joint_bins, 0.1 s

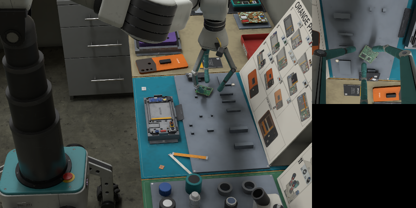R joints 80 30 -104 100 76 -73 -82, 560 -75 29, 0 -1 -100, -91 41 0, 48, tips 0 -31 199, 26 15 199, -27 15 199. Torso joints 392. Base. Camera 343 -1325 958, 3 78 -62, 100 -5 0

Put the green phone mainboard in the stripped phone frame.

126 128 128 127 127 129 131 70 128 128 128 128 128 128 128 128 128 128 128 128 128
